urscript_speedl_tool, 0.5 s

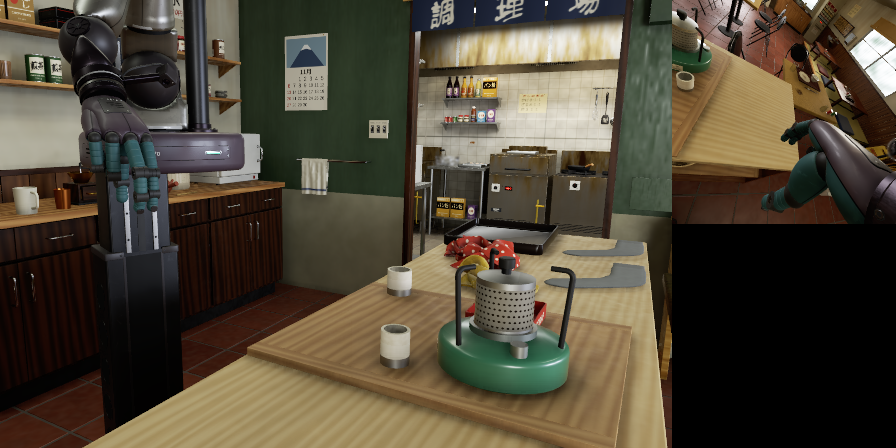R -269 91 700, 0 100 0, 62 0 -79, 84, tips 15 -4 124, 24 93 126, 6 98 125, -10 40 67, -22 39 60. Base. Camera 368, 0 17 98, 100 -1 0

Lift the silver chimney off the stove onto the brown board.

speedl(in_tool([0.190, 0.116, 0.019, 0.00, 0.00, 0.10]), a=5)
rq_move(140)
set_thumb([0.000, 0.037, 0.001])
set_index([0.000, -0.035, 0.000])
set_middle([0.000, -0.039, 0.000])
set_ring([0.000, 0.000, 0.000])
set_little([0.000, 0.000, 0.000])
set_base([0.000, 0.000, 0.000])
